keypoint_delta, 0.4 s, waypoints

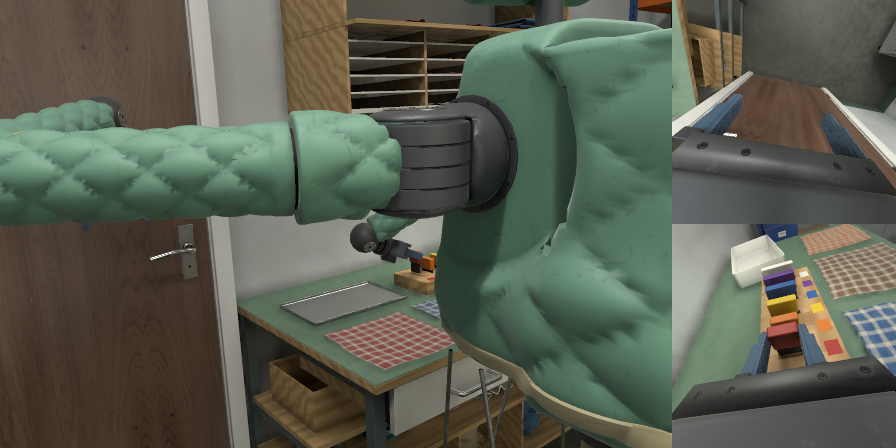R 218 442 1660, 74 42 52, 58 0 -82, 39. L -467 187 1115, 0 100 0, -83 0 -56, 110. Base. Camera 1346, -1 19 98, 100 6 0

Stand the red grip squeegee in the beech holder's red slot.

R499501499521500469478500531 L500500500500500500500500500 B500500500
